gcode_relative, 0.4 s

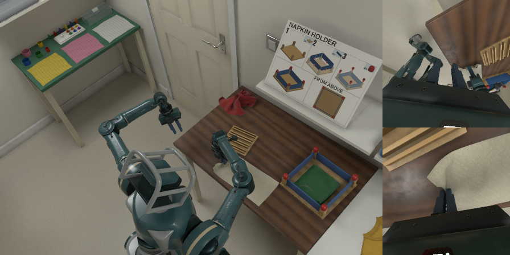R 476 114 782, 0 -5 -100, 5 -100 5, 4. L 400 375 901, 0 -42 -91, 80 -55 25, 26. Base. Camera -168 -657 2369, 33 53 -78, 73 -67 -14

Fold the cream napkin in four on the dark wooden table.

T1 G91 G1 X0.7 Y-13.9 Z29.5 A1.3 B0.4 C-0.1 S6.4
